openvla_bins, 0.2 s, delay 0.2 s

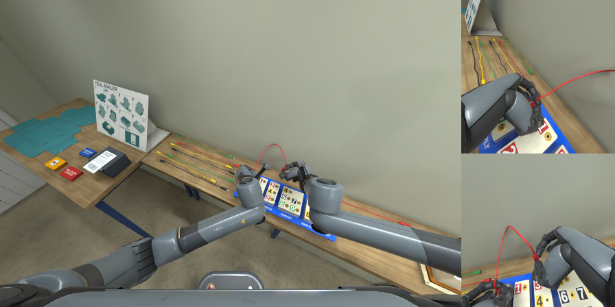R 208 72 609, -54 11 83, 75 -38 54, 0, tips 17 35 108, 25 55 109, 6 45 63, -14 43 56. L 105 90 681, 59 16 79, 69 40 -60, 0, tips 18 -37 105, 24 -51 106, 6 -44 64, -14 -42 56. Base. Head 0 48. Camera 625, 0 -67 -74

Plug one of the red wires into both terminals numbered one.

128 128 128 128 128 128 0 128 128 128 128 128 128 128 128 128 128 128 128 128 129 128 128 128 128 0 128 127 128 128 129 128 128 128 128 128 128 128 128 128 128 128 128
